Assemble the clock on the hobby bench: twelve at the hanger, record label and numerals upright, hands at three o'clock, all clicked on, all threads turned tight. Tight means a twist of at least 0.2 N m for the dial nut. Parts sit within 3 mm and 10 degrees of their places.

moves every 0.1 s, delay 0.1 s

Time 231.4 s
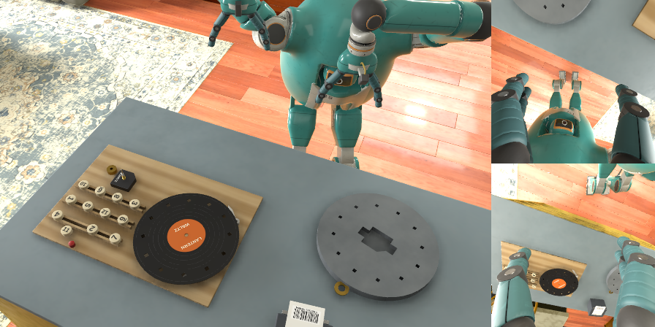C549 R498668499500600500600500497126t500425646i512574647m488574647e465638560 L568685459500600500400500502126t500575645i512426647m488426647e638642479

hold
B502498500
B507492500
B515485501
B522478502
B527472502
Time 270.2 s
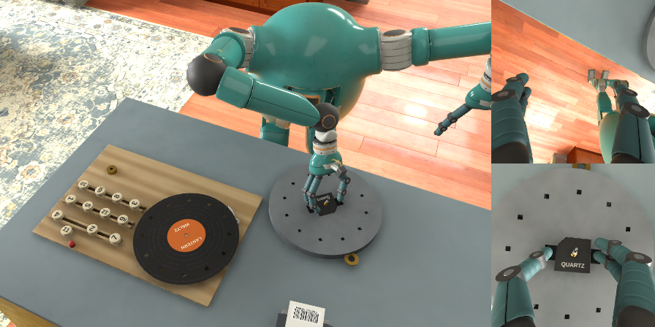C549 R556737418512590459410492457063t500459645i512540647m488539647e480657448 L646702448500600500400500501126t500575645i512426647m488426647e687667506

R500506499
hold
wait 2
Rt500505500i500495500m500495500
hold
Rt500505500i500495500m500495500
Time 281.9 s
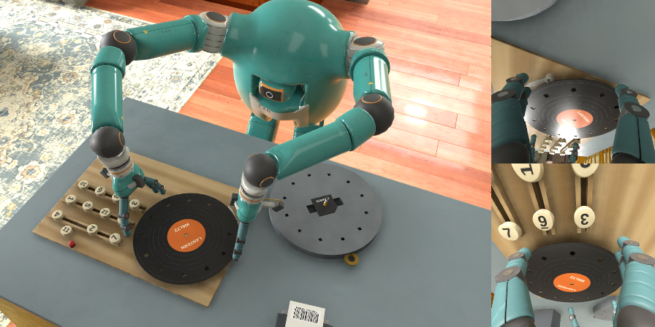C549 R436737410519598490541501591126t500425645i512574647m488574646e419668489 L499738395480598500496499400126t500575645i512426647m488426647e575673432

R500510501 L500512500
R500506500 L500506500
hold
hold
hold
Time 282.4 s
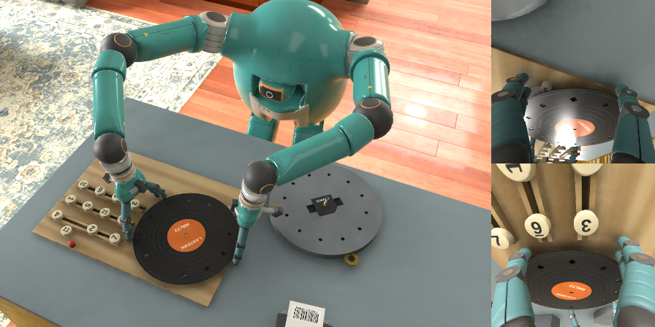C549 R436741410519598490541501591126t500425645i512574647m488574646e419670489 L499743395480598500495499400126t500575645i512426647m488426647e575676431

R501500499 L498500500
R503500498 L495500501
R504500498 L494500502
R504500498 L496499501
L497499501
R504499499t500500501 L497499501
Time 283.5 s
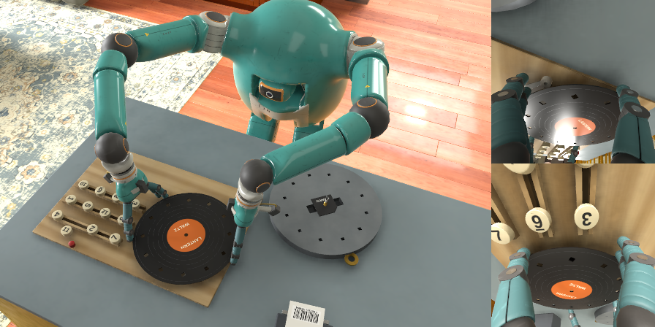C549 R437740409518598490541501591126t500424645i512574647m488574646e420669488 L497742395480598500497499400126t500577645i512426647m488426647e573675432

Rm500499501 Lt500497501
hold
Rt500502500
R503498499 L497498501t500497501i500501500m500501500
R503495499t500508503i500495502m500494502 L497495501t500492503i500505502m500505502
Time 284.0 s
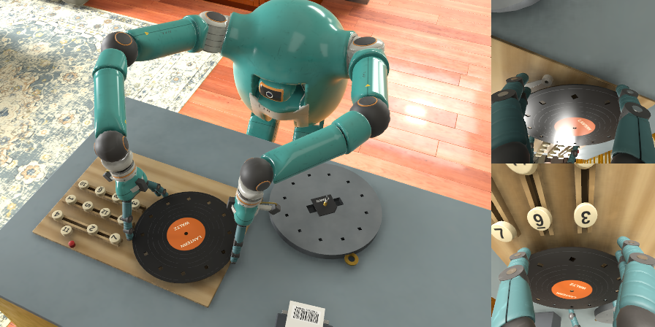C549 R437739410518598490542501591126t500425646i512574647m488575647e420669489 L497741395480598500497499400126t500576645i512426647m488426646e573675432

R503490500t500514504i500489503m500488503 L498490502t500487504i500509503m500510503
R505481500t500518505i500487504m500485504 L499480502t500484505i500511503m500512504
R508474501i500490503e501494500 L501473503500502500500t500486504i500507502e501483504
R518475504500501499500i500495501m500487503e503485504 L509475504500503500500t500489503m500510503
R529483508500502499500t500510502i500500499m500489503 L519482506500504501500t500492502i500499499m500508502
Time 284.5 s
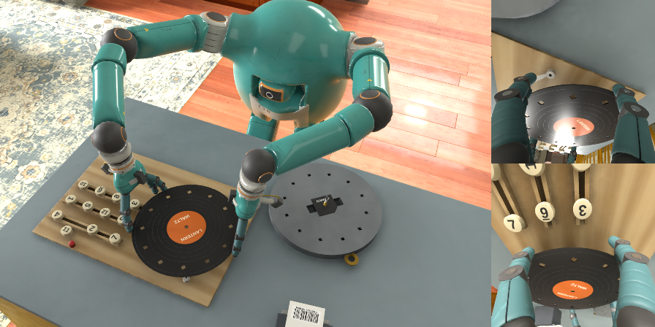C549 R438731410518598490542501591119t500431647i512561651m488573647e420667489 L499732395481598500496499400122t500571647i512437650m488427647e574671433

R541488510499502500500t500507502i500503499m500491503 L530489507500504501500t500494501i500497499m500507502
R548497513500502500500t500504501i500506498m500493502 L537497510500505501500t500496501i500496499m500506502
R550498514500502499500t500502501i500507498m500494502 L540498510500505501500t500497501i500495499m500505502
R551499514500502499500t500501500i500506498m500495501 L540498511500505501500t500498501m500504501
R551499514500503499500t500501500i500505498m500496501 L541498511500504500500t500498501i500496499m500503501
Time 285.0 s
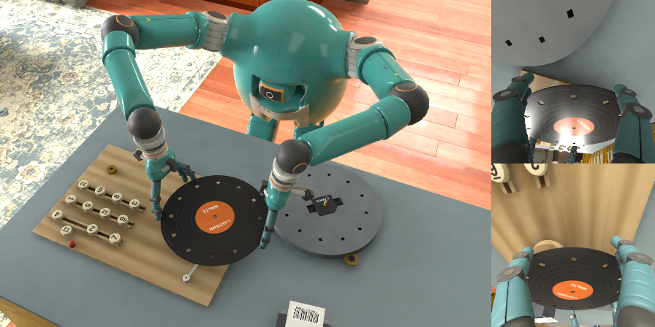C549 R459727417517598489547502588124t500429647i512566649m488573646e422659492 L518729398480598501491499400126t500573646i512432649m488427646e593666433

R551499514500503499500t500501500i500504499m500497501 L541499511500504500500i500497499m500502501
R551498514500502499500t500501500m500498501e516487493 L541499511500505500500t500497501
R551498514499502499500e519485492 L542499510501505500500
R551499515499502499500i500501500m500498501e521486491 L542499510501505500500t500494502i500501500m500504501
R550499515500502499500t500502501e523488490 L542500511500505501500
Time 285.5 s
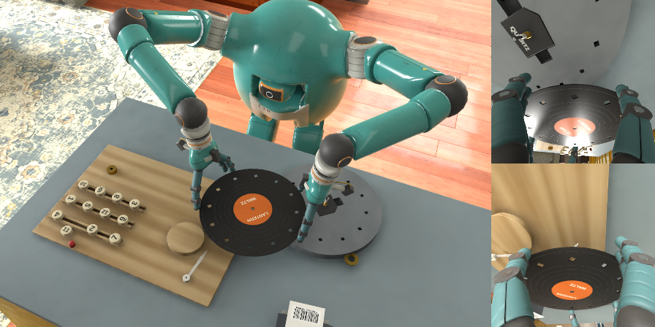C549 R484727424516598488552502585126t500426645i512571647m488574646e429652489 L542729403481598502485499401126t500575645i512429648m488427647e615665438

R550499514500502499500 L541499511500505501500
R551499514500502499500t500502501 L542499511501505500500t500495502m500503501
R551499514500502499500 L542499511501505500500t500496502i500499500m500502501
R550498514499502499500t500504502i500499500 L541499511500505500500
R550498514499502499500t500505502m500497501 L541499511500505500500t500496501i500499499
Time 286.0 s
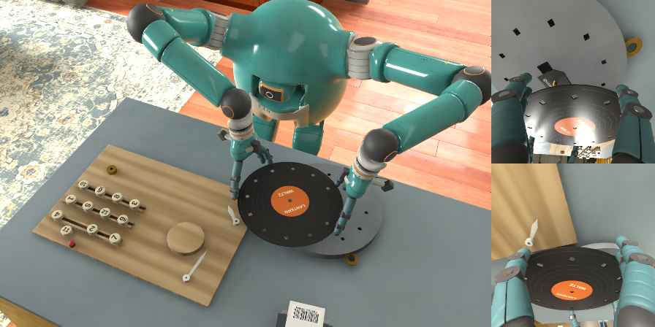C549 R511727433516598487557501582126t500425645i512571647m488574646e445645482 L568729408480598504479499402126t500575645i512430648m488427647e638666451

R550499514499502499500t500505502i500498500 L540500510500505500500t500494502i500501500m500503501
R546501512500502499500t500506502m500496501 L536501509501505500500t500493502i500502500m500505501
R539502510500502499500t500505502e533493495 L530502508501505500500t500494502i500501500m500504501
R527503507499502499500i500501500m500498501e524495497 L518504506500505500500t500495502m500503501
R517503503t500503501e514498498 L508505504t500496502i500498500m500502501
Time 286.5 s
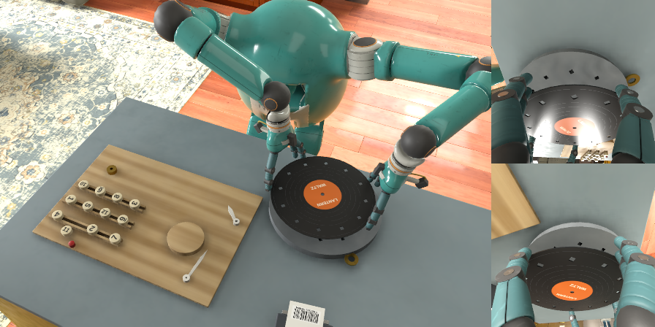C549 R530728439515598487562502579126t500426646i512569648m488574646e459642479 L585730412481598505474500403126t500575645i512431648m488427646e648668461

Ri500502500 L501503502
R505500499i500501500 L498501502t500496502m500502501
Rt500504501i500499500 Lt500496501
Rt500505502m500496502 Lt500494502i500501500m500503501
Lt500492503i500503501m500505502
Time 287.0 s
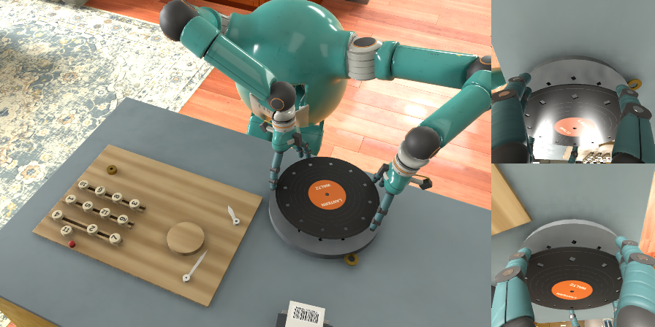C549 R532729440515598486562502578126t500426645i512570648m488574646e463642479 L587731412481598505473500404126t500576645i512429648m488427646e650668463

R504500499m500497501 L497500502
R505501500t500504502 L498502503t500494502i500501500m500504501
R505504500500500499500t500505502 L498506503500503501500m500503501
R504508500m500497501 L497509503
R503511499t500506502i500499501m500496502 L496511503t500496501i500498499
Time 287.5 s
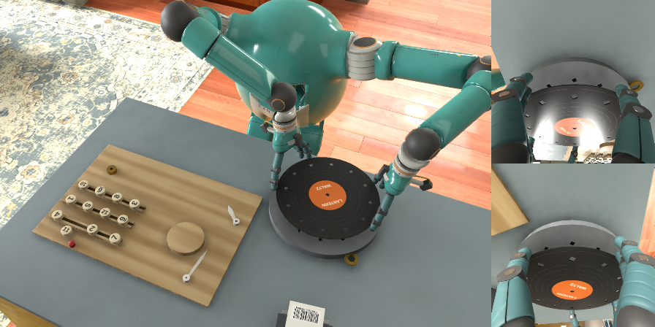C549 R533731441515598486563501577126t500426646i512570647m488574646e463642479 L588733412481598505472499404126t500575645i512432648m488427646e650669463

R503511498m500495502 L496512503m500502501
R503507498 L497509502
R503503498t500507502i500498500m500493502 L497505502t500496502i500499500
R503501499t500509503i500497501m500492503 Lt500497502i500499500
Li500499500
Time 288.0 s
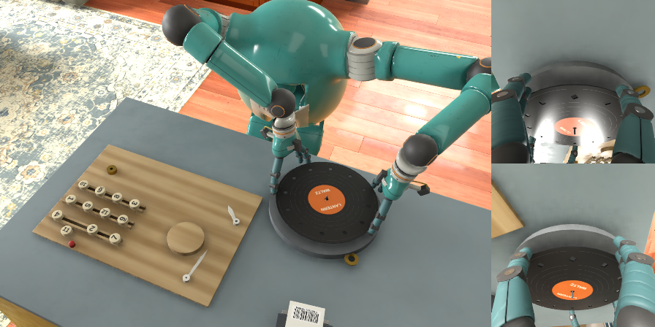C549 R533736441515598486563501577125t500428646i512567648m488574646e464644477 L588737413481598505472499404126t500576645i512429647m488427647e650670463

Rt500506502i500499500m500494502
Rt500505502i500501500 Lt500493502i500502500m500503501
Lt500489503i500505501m500506502
R504499498t500505501 L496501502
R504501498 L496502502t500492503i500502501
R503503498t500507502i500498500m500493502 L496505502t500495502i500499500m500504501
R503505498i500499500 L496506502t500496502i500498500
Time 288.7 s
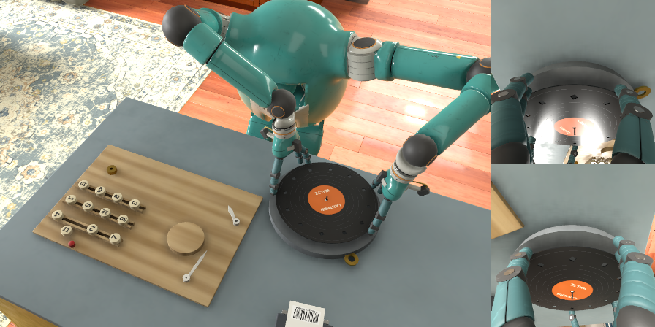C549 R533736441515598487563501577126t500427646i512568649m488574646e464644477 L588737412481598505472499404126t500574645i512433648m488427647e650670463

R504506498t500505502i500501500m500495502 L496507503t500496501i500498499m500503501
R504505498t500503501i500503499m500496502 L497506503i500498499m500502501
Rt500502501i500503499m500497501 Lt500496501
R503501498t500503501i500501499 L496501502i500498500
Ri500499500 L496501502
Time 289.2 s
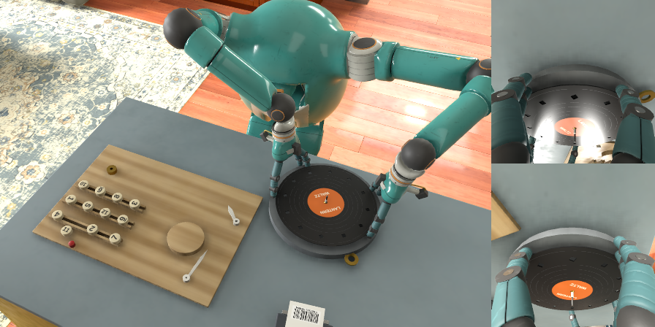C549 R533739441515598487563501578126t500427646i512569648m488574646e465645476 L588740413481598505472499404126t500575644i512430647m488427646e650670462

Li500499500
Ri500500501
Rt500503501i500501500m500498501 Lt500497501m500501500
R502500499t500502501 L498500502
R498500503t500501500m500499500 L503500501i500499499
R494499507t500499500m500501500 L509499499t500498501i500498499m500500501
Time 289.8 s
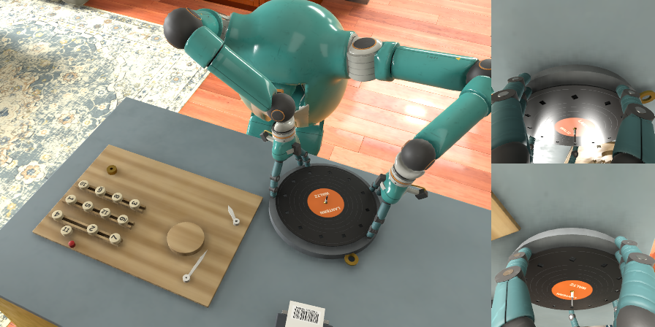C549 R533739441515598486563501578126t500426645i512570648m488574646e465645476 L588741413481598505472499404126t500576644i512429647m488427646e650670462

R494500507i500501500 L509499499t500500501m500499500
R496499504 L505499499i500498500
R498494501i500501500 L502495499
R499487500 L501487500
R500474500i500502499m500499500 L500473501
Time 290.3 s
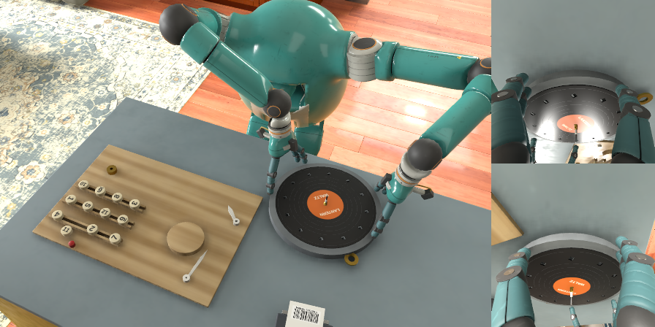C549 R531737443516598486563501578126t500425645i512572648m488575646e463644478 L591739412481598505471499404126t500575645i512426646m488426646e651670464

R501464500501500501500 L501461503500500499500e500490505
R501468500503500504500 L506454509499500496500
R501479499506500507500 L511453517499500494500
R501490499507500509500 L518454527499500493500
R501497499507500509500 L523456533498500492500
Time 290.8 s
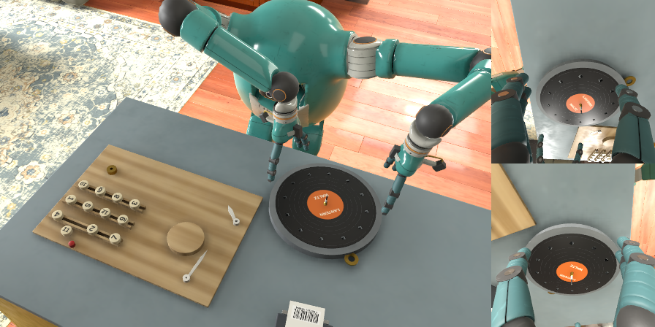C549 R531723443509599492562501578126t500425645i512573647m488574646e463639481 L594717417486599504471500404126t500575645i512426647m488426646e653667468

R501500500506500506500 L523465534498500491500
R501500500504500504500m500500501 L519477529499500492500
L512489519499500494500
L506496510500500496500
R500501500500500500500m500499500 L502500504500500498500
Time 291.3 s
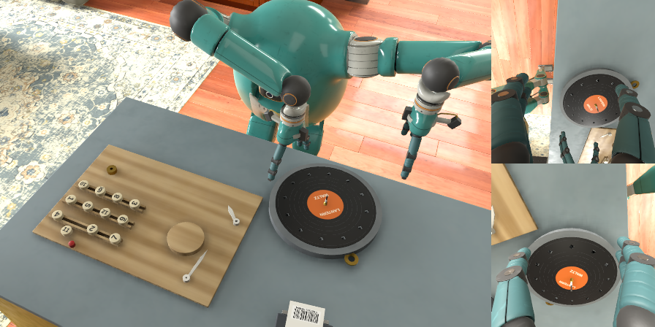C549 R531723443500600499562500578126t500425645i512574647m488575647e469641478 L604703432499600500471500404126t500575645i512426647m488426646e658667477

hold
hold
hold
R497493499t500509500i500492500m500492500
R493487498500499500500t500512500i500488500m500488500
R483486496500498500500t500511500i500489500m500489500
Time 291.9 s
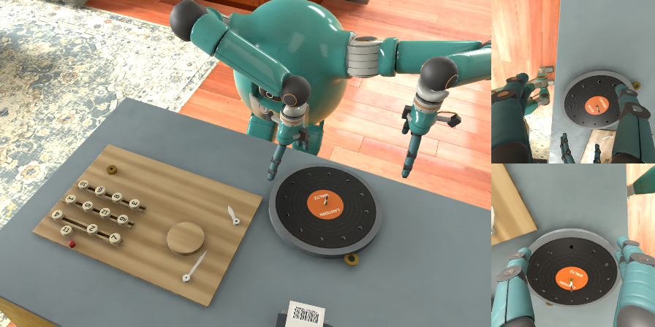C549 R530722443500600500562500578126t500427646i512571647m488571647e469641478 L604703432500600500471500404126t500575645i512426647m488426646e658667478

R474490494500497500500t500508499i500490499m500490499
R465494492500497500500t500507500i500489500m500489500
R460498490500497501500t500506500i500489500m500489500
R459500490500497501500t500506500i500488500m500488500
R459500490501497500500t500507500i500489500m500488500e473503508
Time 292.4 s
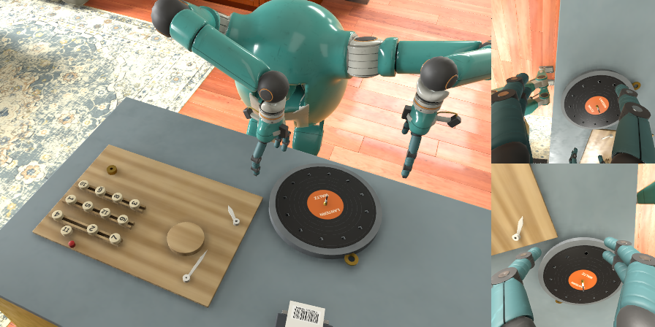C549 R516717439500600499558501581093t500442646i512553647m488553647e456640481 L604703432500600500471500404126t500575645i512426647m488426646e658667478

R459500490500497500500t500508500i500489500m500488500
R459500490500497500500t500508500i500488500m500488500
R459501490t500509500i500488500m500488500
R459500490500498501500t500509500i500488500m500488500
R459500490500497501500t500509500i500488500m500488500
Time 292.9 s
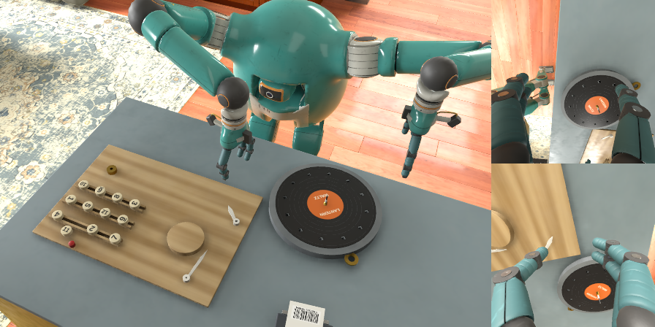C549 R494717434501600500554500584064t500454646i512535647m488535647e442643486 L604703432500600500471500404126t500575645i512426647m488426646e658667478

R459500490500497500500t500511500i500494500m500495500
R459500490500497500500t500512500i500495500m500495500
R459500490500497500500t500512500
R459500490500497501500t500503499i500495499m500495499e486505508
R459500490500497501500t500513496i500488497m500488497e488505507
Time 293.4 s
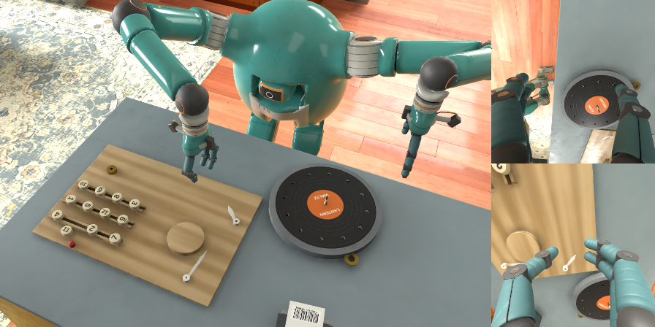C549 R471717429501600500549500587036t500470646i512524647m488524647e431648490 L604703432500600500471500404126t500575645i512426647m488426646e658667478

R459500490500497500500t500504499i500497499m500497499e488506507
R459501491500497500500t500514497i500492498m500492498 L500500500
R459500490500497501500t500498502i500506502m500506502
R459501490500497501500
R459504490500498500500
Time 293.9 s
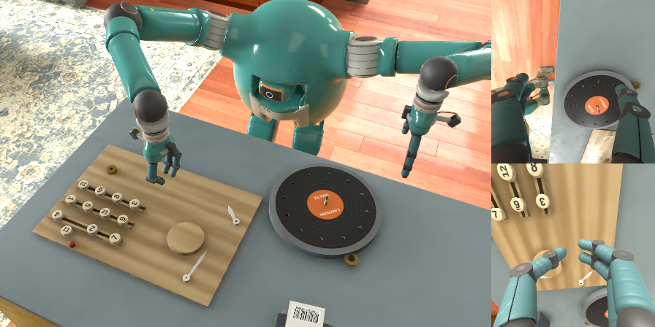C549 R449717423500600500544500590017t500482643i512516645m488516645e424652493 L604703432500600500471500404126t500575645i512426647m488426646e658667478

R461509491500498500500i500503500m500503500
R466519492500497501500
R473526493499497501500
R484528496
R493526498500499500500
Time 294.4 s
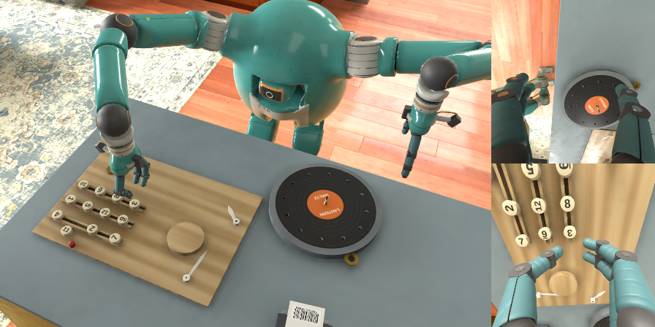C549 R430725419500600500540500592029t500476645i512523647m488522646e421659492 L604703432500600500471500404126t500575645i512426647m488426646e658667478

R498518500
R500510500
hold
hold
hold
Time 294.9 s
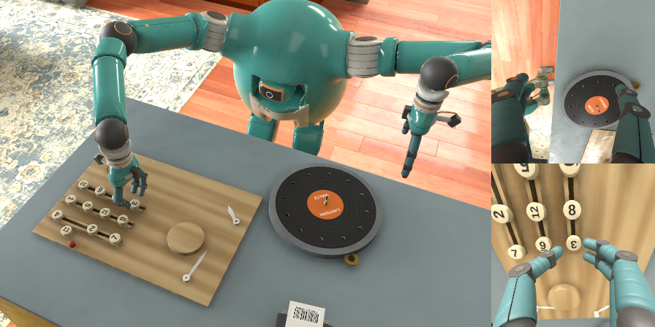C549 R428733418500600500539500592029t500476645i512523647m488523646e420663491 L604703432500600500471500404126t500575645i512426647m488426646e658667478

hold
R500505500
R499509500
R499512500
R500512500
R500509500
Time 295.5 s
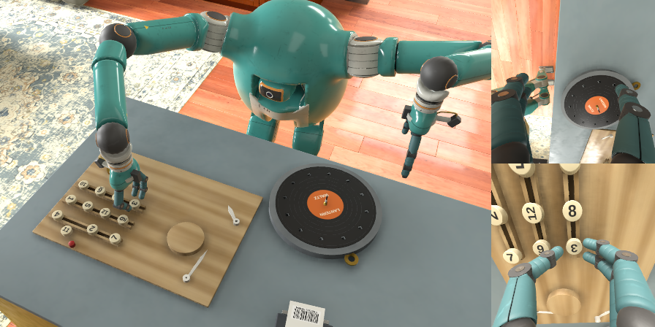C549 R428737418500600500539500592029t500476645i512523647m488523646e419664491 L604703432500600500471500404126t500575645i512426647m488426646e658667478

R500505500
hold
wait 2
R500501500t500505500i500495500m500495500
R500502500
Rt500505500i500495500m500495500
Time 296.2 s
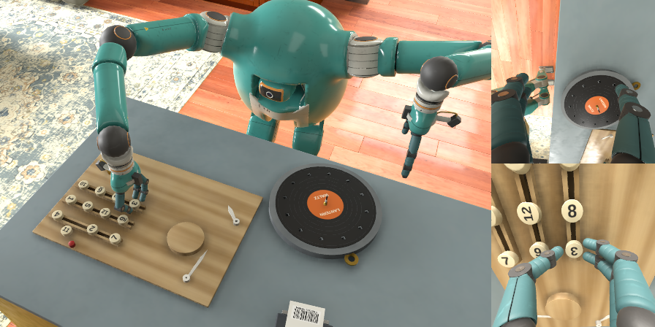C549 R428739418500600500539500592027t500477646i512522647m488522646e419666491 L604703432500600500471500404126t500575645i512426647m488426646e658667478

Rt500505500i500495500m500495500
Rt500502499i500499499m500499499
Rt500506497i500496498m500496498
R500498500t500510496i500493497m500493497
R500496500t500510496i500492497
R500494500i500492498m500493498
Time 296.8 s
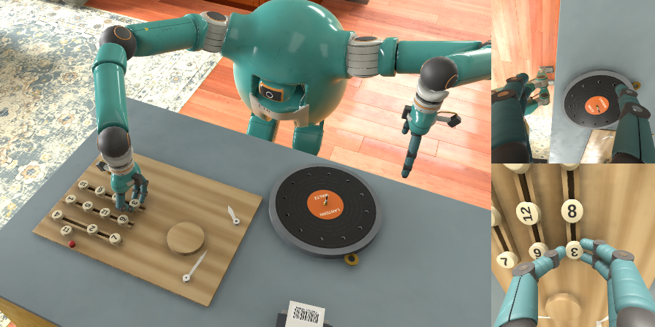C549 R428739418500600500539500592018t500482645i512518646m488518646e419666491 L604703432500600500471500404126t500575645i512426647m488426646e658667478

R500493500m500492498e502494501
R500494500
R500496500
hold
hold
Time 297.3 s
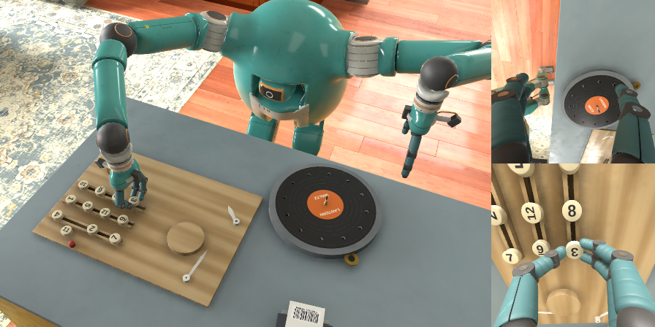C549 R428736418500600500539500592018t500482645i512518646m488517646e420664491 L604703432500600500471500404126t500575645i512426647m488426646e658667478

hold
R500497500
R500494500
R500489500
R500485500
R500477500
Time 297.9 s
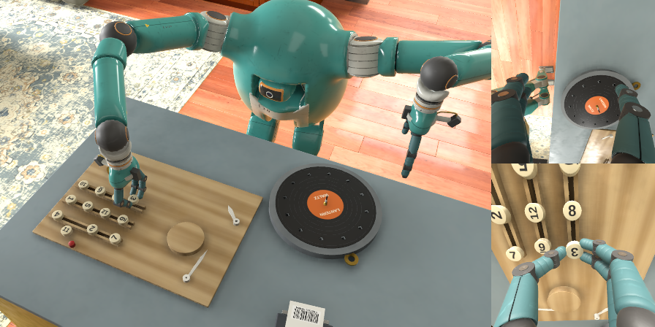C549 R428734418500600500539500592018t500482645i512518646m488517646e420663491 L604703432500600500471500404126t500575645i512426647m488426646e658667478

R500471500
R500478500
R500490500
hold
hold
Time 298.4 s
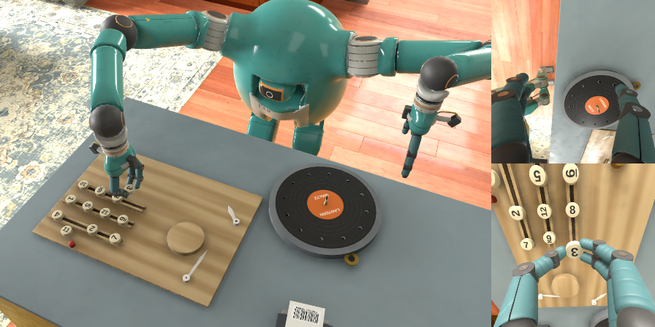C549 R428723418500600500539500592018t500482645i512518646m488517646e421659492 L604703432500600500471500404126t500575645i512426647m488426646e658667478

hold
B500500504
R500500500 B500501513
B501503527
B502504542
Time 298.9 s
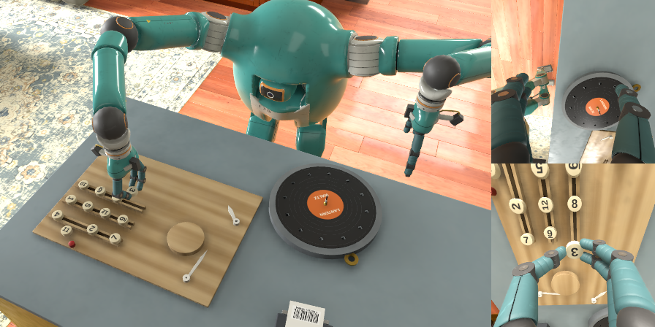C549 R431723415500600500537500593018t500482645i512518646m488517646e422659490 L607703434500600500473500404126t500575645i512426647m488426646e659667480

B502504555
B502505564
B502506570
B502506573
B502506574
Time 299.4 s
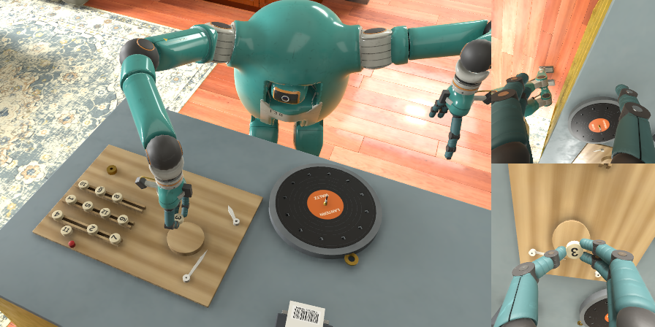C549 R466723393500600500515500599018t500482645i512518646m488517646e438659466 L633703450500600500495500400126t500575645i512426647m488426646e673667505

B502506571
B502506565
B502505556
B502503545
B501502531
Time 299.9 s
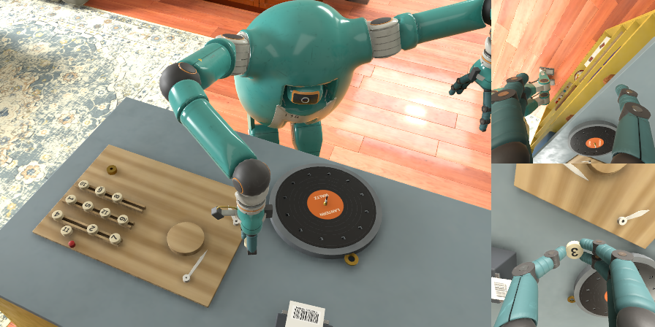C549 R509723379500600500491500600018t500482645i512518646m488517646e465659442 L657703475500600500520500402126t500575645i512426647m488426646e683667538

B500501517
hold
hold
hold
hold
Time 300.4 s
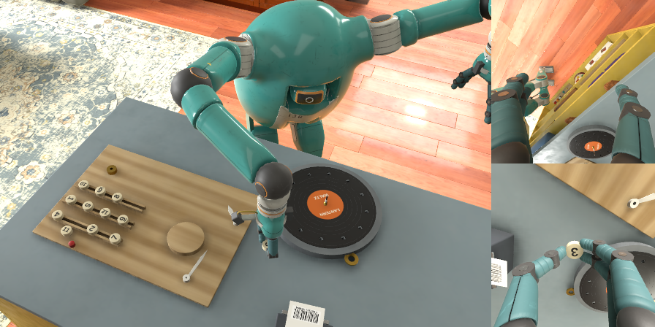C549 R516723377500600500486500599018t500482645i512518646m488517646e472659437 L660703480500600500524500403126t500575645i512426647m488426646e683667547

hold
R501496502500505500500
R502494505500512500500
R505495513500521500500
R508498521500528500500
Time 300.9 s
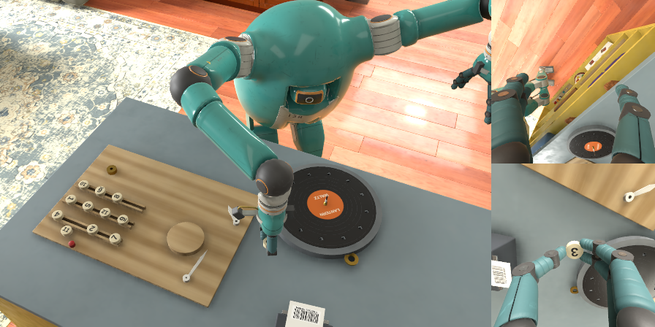C549 R517721379500600500498500600018t500482645i512518646m488517646e472658438 L660703479500600500524500403126t500575645i512426647m488426646e683667546

R510499527500531500500
R512500531500532500500
R512500533500533500500e494485510
R513500533500533500500
R513500533500533499500
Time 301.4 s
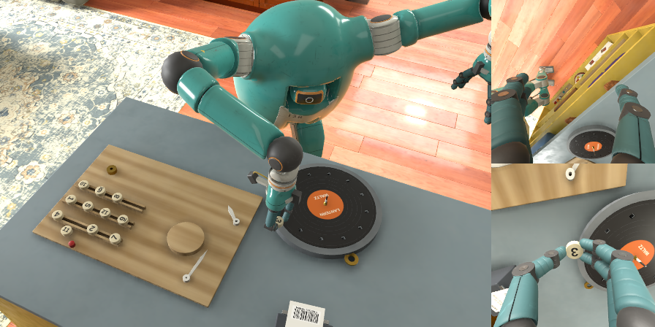C549 R523721395500600500554500584018t500482645i512518646m488517646e467652442 L660703479500600501524501403126t500575645i512426647m488426646e683667546

R512501532500533499500
R511502529501532500500e496496504
R509505524501531500500e498499501
R506511515500524500500
R503515508500516500500
